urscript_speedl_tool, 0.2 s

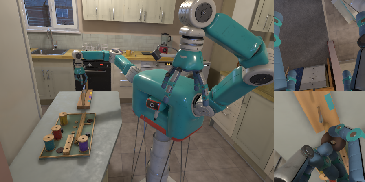R -413 501 1280, 5 100 0, 49 -3 -87, 0, tips 0 24 82, 28 0 124, 0 28 124, 13 0 98. L 144 199 464, 0 100 0, -64 0 77, 126, tips 0 73 123, 73 0 123, 0 -73 123, -73 0 123. Base. Camera 703, 2 39 92, 100 -5 0

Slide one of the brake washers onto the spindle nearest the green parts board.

speedl(in_tool([0.014, -0.025, 0.028, 0.01, -0.01, -0.19]), a=5) # right
rq_move(255) # right
set_thumb([0.000, 0.000, 0.000]) # right
set_index([0.000, 0.000, 0.000]) # right
set_middle([0.000, 0.000, 0.000]) # right
set_ring([0.000, 0.000, 0.000]) # right
speedl(in_tool([0.000, 0.000, 0.000, 0.00, 0.00, 0.00]), a=5) # left
rq_move(0) # left
set_thumb([0.000, 0.000, 0.000]) # left
set_index([0.000, 0.000, 0.000]) # left
set_middle([0.000, 0.000, 0.000]) # left
set_ring([0.000, 0.000, 0.000]) # left
set_base([0.000, 0.000, 0.00])
